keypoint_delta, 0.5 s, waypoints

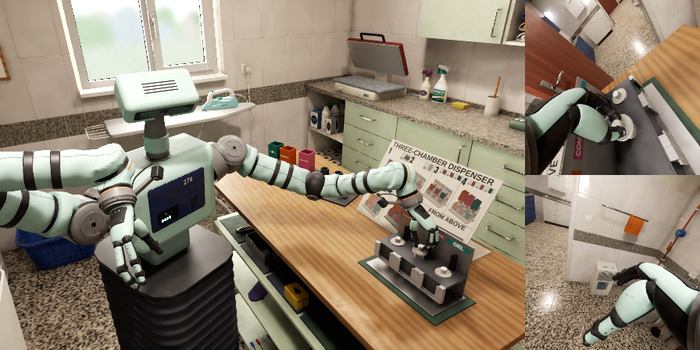R -212 421 532, 46 88 -12, -6 -11 -99, 81, tips 13 -10 103, 18 89 104, 3 90 105. L 420 637 859, -1 100 0, -68 -1 73, 9, tips 13 -29 104, 18 -51 105, 3 -50 105. Base. Camera 760, -1 43 90, 100 3 0

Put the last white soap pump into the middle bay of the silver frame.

R500500500500501499500500499 L498512499508500495497500508t500490497i500506498m500504498 B501500500
